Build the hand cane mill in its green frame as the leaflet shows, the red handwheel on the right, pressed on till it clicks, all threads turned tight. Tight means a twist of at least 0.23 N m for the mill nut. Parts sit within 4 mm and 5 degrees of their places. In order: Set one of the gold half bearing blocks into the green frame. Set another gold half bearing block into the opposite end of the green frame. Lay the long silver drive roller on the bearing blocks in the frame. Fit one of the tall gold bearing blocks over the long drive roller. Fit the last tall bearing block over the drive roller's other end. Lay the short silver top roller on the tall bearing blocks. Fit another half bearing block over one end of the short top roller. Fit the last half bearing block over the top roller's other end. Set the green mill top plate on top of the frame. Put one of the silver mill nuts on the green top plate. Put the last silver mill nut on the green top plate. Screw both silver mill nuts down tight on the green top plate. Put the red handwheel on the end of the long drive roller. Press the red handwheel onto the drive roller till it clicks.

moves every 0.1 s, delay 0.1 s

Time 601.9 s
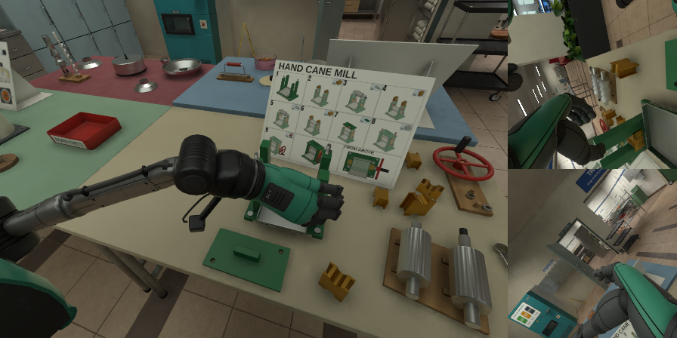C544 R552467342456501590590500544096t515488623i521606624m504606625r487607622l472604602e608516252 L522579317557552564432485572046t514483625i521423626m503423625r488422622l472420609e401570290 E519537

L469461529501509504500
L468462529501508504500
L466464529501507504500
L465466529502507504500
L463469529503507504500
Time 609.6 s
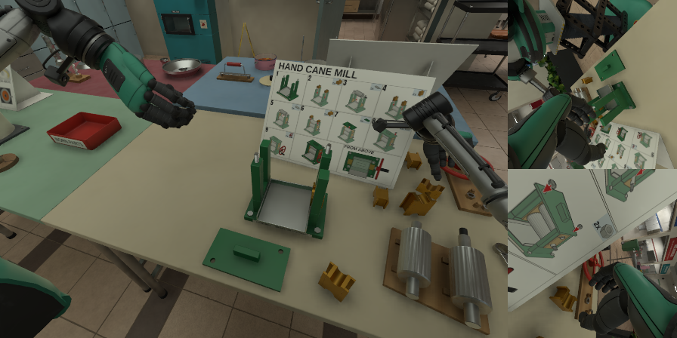C544 R616606352535587464572500569053t515514624i521581626m504582625r488583622l473585609e584567267 L461553351563558553467459585046t514483625i521423626m503423625r488422622l472420609e385544283 E519537

R500500499t500502500i500498500m500498500r500498500l500498500
R500510498500501500500t500504500m500499500r500495500l500495500
R501521496500502500500t501521497i500489499m500494499
R502529495499502501500t500503500i500497500m500497500l500498500
R503529496t501514498i500492499m500494499l500499500
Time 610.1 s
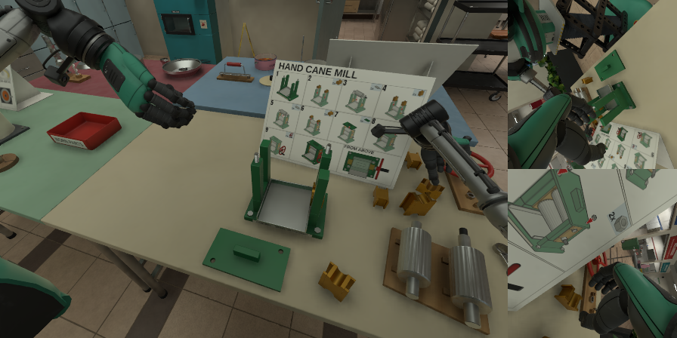C544 R616611351534587464573500568040t516522624i521576625m504578625r488578622l473580609e583569266 L461553351563558553467459585046t514483625i521423626m503423625r488422622l472420609e385544283 E519537

R502528497t499492501i500503500m500500501
R502525497i500502500
R501515498
R501506499
hold
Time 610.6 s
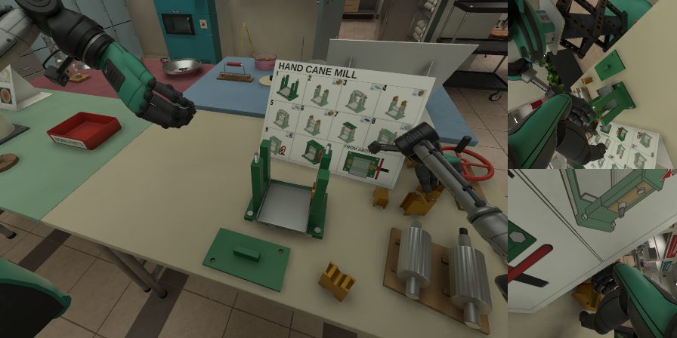C544 R617622349533587463574501568045t515517624i521577625m504577626r488578622l473580609e581572266 L461553351563558553467459585046t514483625i521423626m503423625r488422622l472420609e385544283 E519537

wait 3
Rt500502500i500498500m500497499r500498500l500499500
Rt500508500i500493500m500491499r500492500l500493500
Rt500512500i500488500m500488500r500488500l500489500
Rt501504500i500499500m500499500r500494500l500494500
Rt502519495i500491498m500496499r500495500l500494500
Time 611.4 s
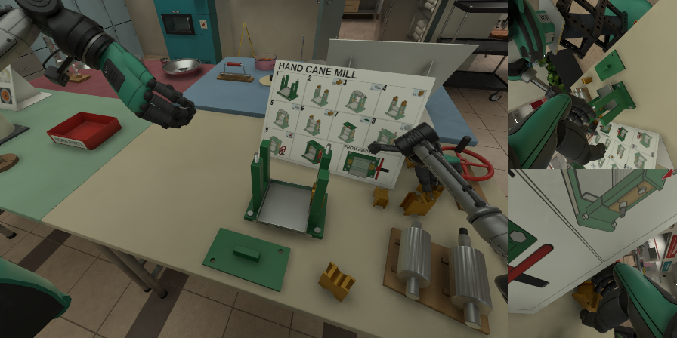C544 R618622349533587463574501568032t515523624i521571625m504570625r488571622l472574609e581572265 L461553351563558553467459585046t514483625i521423626m503423625r488422622l472420609e385544283 E519537

Rt504534486i499483494m500492496
Rt506548474i499472490m500484495r500496500l500495500
Rt506544475i499472489m501484494r500492497
R500498500t505543476i499471489r501491497
R500489500t505540478i499472489m501484494l500499500
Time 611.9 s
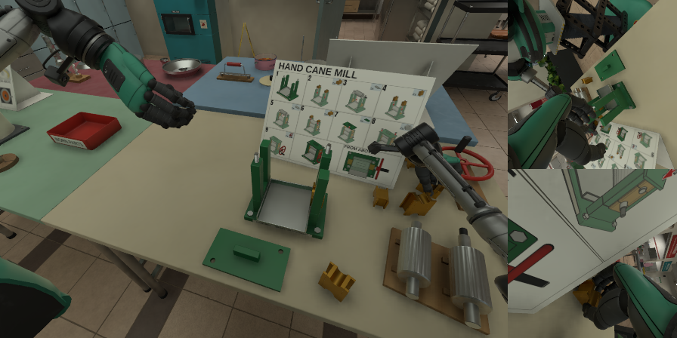C544 R618622349533587463574501568022t516532623i521569625m504569625r487566622l472566609e581572265 L461553351563558553467459585046t514483625i521423626m503423625r488422622l472420609e385544283 E519537

R500477500t503536482i500474491m500485495r501496499
R496462499501495499500t501533484i503476492m500488496r500498500
R491452496501489498500t499530486i503478493m500490496r500500501e522501486
R486448493501484497500t498527489i502481495m501490497e525501482
R482448493501482497500t497524490m501491497r501499500e523499484
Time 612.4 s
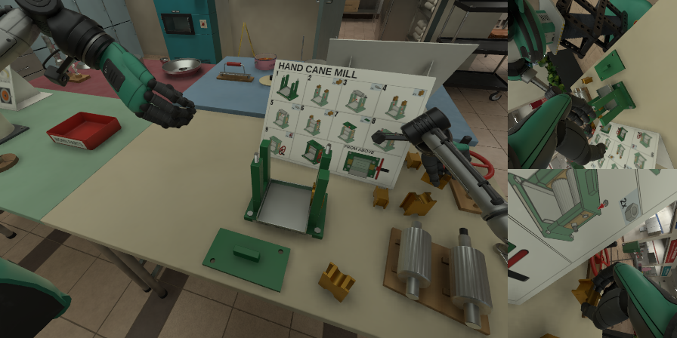C544 R616610349537587466569499572022t518531623i520569625m504568625r487563621l472566609e586572262 L461553351563558553467459585046t514483625i521423626m503423625r488422622l472420609e385544283 E519537

R476450493501481497500t498523491i500482495
R472454494501481497500t499521493i499484496
R468457494500480498500t500520493i499486496m499491497r499500500
R465461494500480498500i499487496
R462464494499480498500t501520493i500488496m500492497r500501500
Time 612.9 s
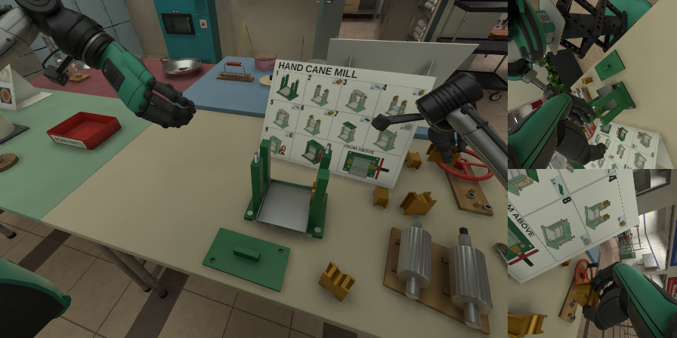C544 R605586347549585482542495591024t514529624i521567625m505569625r488562621l472566609e595571256 L461553351563558553467459585046t514483625i521423626m503423625r488422622l472420609e385544283 E519537

R460467495499481498500t501519494
R457470495499481498500t501520493
R455473495499480498500t502523492i499487496m500491497r500499500
R454477496499480499500t502524491i499486496
R454480496499480499500t502525491e495494508
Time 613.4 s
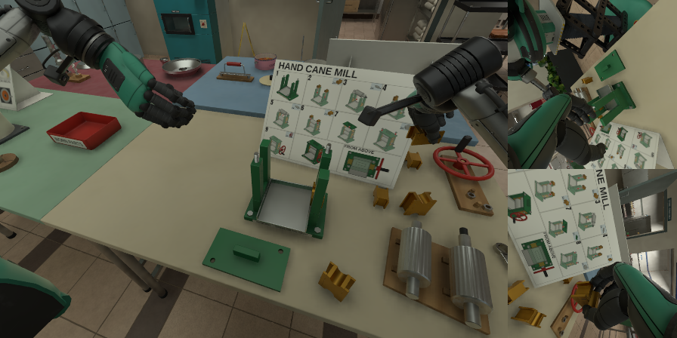C544 R585571345556583499509495599024t514529624i521567625m505569625r488563621l472566609e595569257 L461553351563558553467459585046t514483625i521423626m503423625r488422622l472420609e385544283 E519537

R453483497499481499500i500485496m500490497
R452484497499480499500
R451488497498480500500
R452490497498480500500
R452492498498481500500t502523492i499486496m500491497r500501500
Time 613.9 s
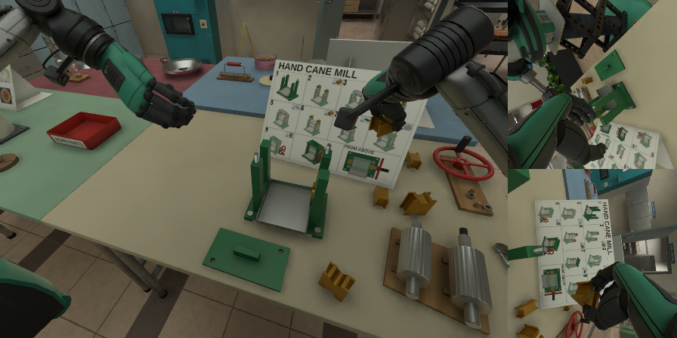C544 R562563345554582517475497597024t514529624i522567625m505569625r487562622l472566609e591567262 L461553351563558553467459585046t514483625i521423626m503423625r488422622l472420609e385544283 E519537

R452494499498481500500t502522492i499487496
R453497499498481500500
R455499499498480500500t503521493r500499500
R456501500499480500500e489497508
R457502500498480501500e495490507
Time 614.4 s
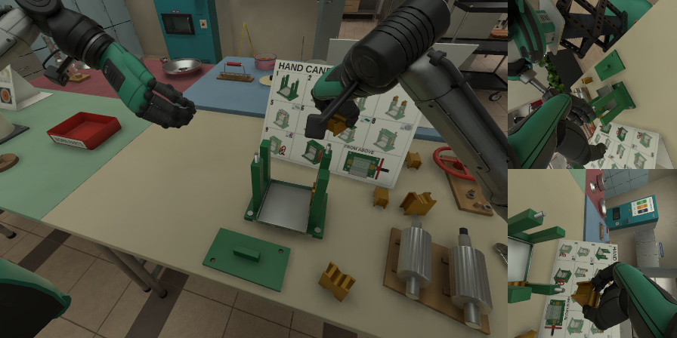C544 R538561345547583531445501583024t515529624i521567625m505569625r487563622l472566609e583567267 L461553351563558553467459585046t514483625i521423626m503423625r488422622l472420609e385544283 E519537

R459504501498481501500r500501500e495491507
R461506501498481502500e491496506
R462510502498481502500
R464510503498480502500
R467511503498480502500
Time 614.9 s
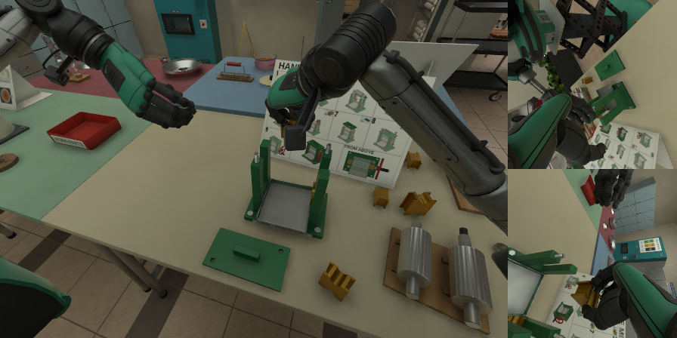C544 R517564346533585542420502560024t516529624i521567625m505568625r487563622l472566609e579564271 L461553351563558553467459585046t514483625i521423626m503423625r488422622l472420609e385544283 E519537

R470512503498481502500
R476511503499485502500
R482509503499488502500
R490504501
R496501500500497501500
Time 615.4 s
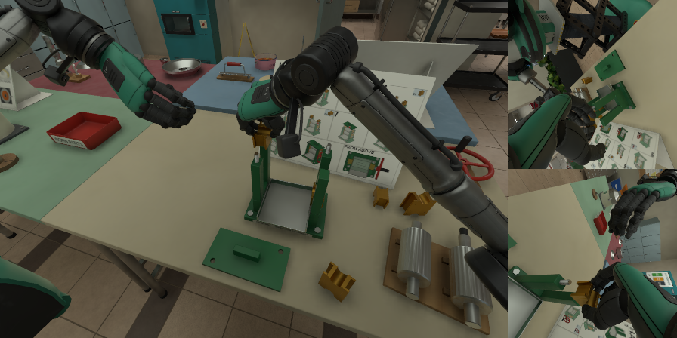C544 R502570348518587547406501535024t516529624i521567625m505568625r487563622l472566609e573566272 L461553351563558553466459585046t514483625i521423626m503423625r488422622l472420609e385544283 E519537

hold
hold
Rt501521493m499492497r501499500
R501501499499500501500
R503507499497500503500
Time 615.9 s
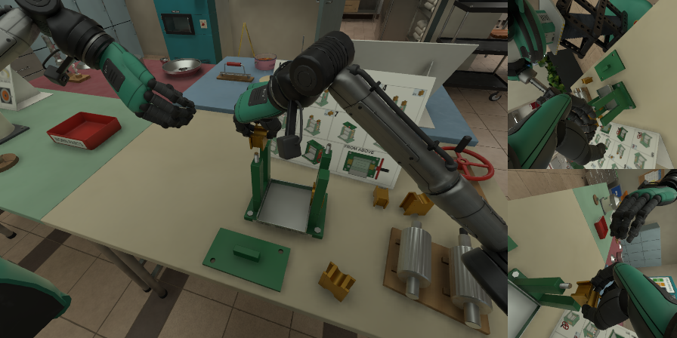C544 R501570348516587547405500532024t516529624i521567625m504568625r487563622l472566609e573566272 L461553351563558553467459585046t514483625i521423626m503423625r488422622l472420609e385544283 E519537

R504513499496500504500
R503516499497500504500
R501516499
R500517499
R500515499501500499500
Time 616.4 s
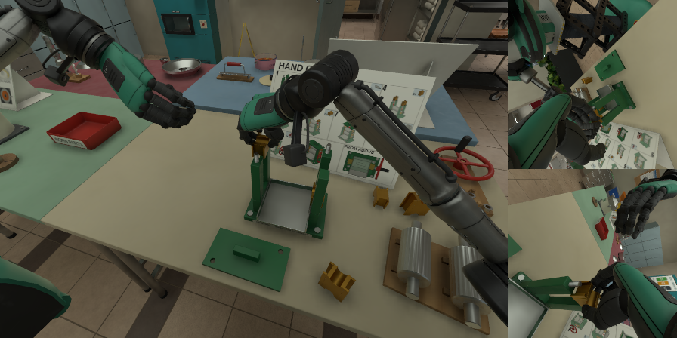C544 R502577348512589543405497532024t516529624i521567625m503568625r488563622l472566609e574570270 L461553351563558553467459585046t514483625i521423626m503423625r488422622l472420609e385544283 E519537

R500511499505500498500
R500506498509501497500
R499504498511501496500
R500503498511500496500
R500503499511500496500
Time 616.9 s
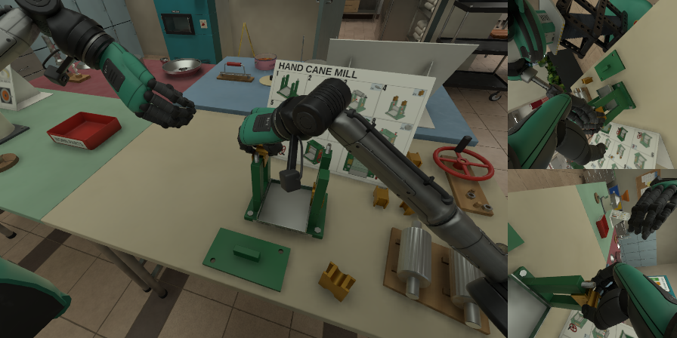C544 R502582347516584552406497533024t516529624i521567625m503568625r488563622l472566609e576574267 L461553351563558553467459585046t514483625i521423626m503423625r488422622l472420609e385544283 E519537

R500504499511500496500
R500505499512501496500t500523492i500486496r499500500
R500504499512500497500
R500504499512500496500
R500504499511500496500
